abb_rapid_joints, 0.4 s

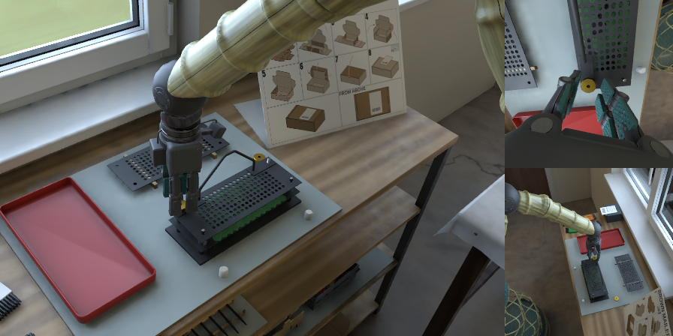R joints 146 -12 1 105 15 -42 122, 730 -124 108, 0 0 -100, -81 59 0, 36. Torso joints 525. Base. Camera 283 406 798, 37 -65 -66, -82 -57 9
MoveAbsJ [146.1,-12.2,0.6,104.7,15.0,-41.7,122.0], vmax, fine, tool0;
g_MoveTo 36.2;
Set_torso [525.3];
Set_base [0.0,0.0,0.0];

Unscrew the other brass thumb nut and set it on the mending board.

MoveAbsJ [144.8,-12.2,0.5,104.8,15.3,-40.3,121.7], vmax, fine, tool0;
